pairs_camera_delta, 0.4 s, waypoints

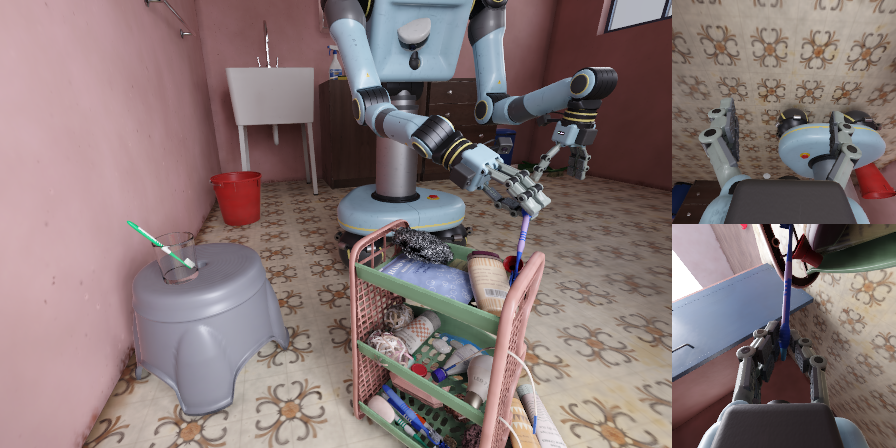R 323 -23 503, 56 66 -50, 0 60 80, 10. L 577 -119 813, -1 86 51, -98 10 -19, 104. Camera 599, -3 -94 -35

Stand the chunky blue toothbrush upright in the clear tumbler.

R: position x=-31 y=-71 z=-5 rotation rx=+0.1 ry=-2.2 rz=+1.2 grip=-10 | L: position x=+0 y=+0 z=+0
